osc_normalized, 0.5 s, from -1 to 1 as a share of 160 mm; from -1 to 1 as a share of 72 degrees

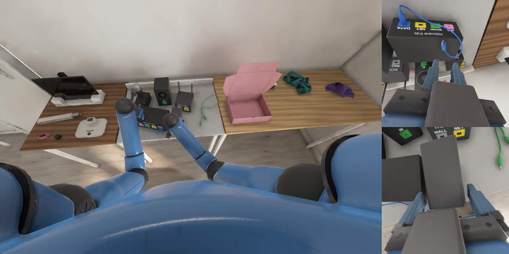R 548 64 147, 51 1 -86, -16 -98 -10, 89. L 571 278 230, 47 12 -88, 27 92 27, 28. Base. Camera 96 -5 860, 49 -4 -87, -8 -100 0

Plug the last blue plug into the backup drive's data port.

[-0.041, -0.001, 0.062, 0.000, 0.000, 0.000, -0.89, 0.000, 0.000, 0.000, 0.000, 0.000, 0.000, 0.41, 0.000, 0.000, 0.000]
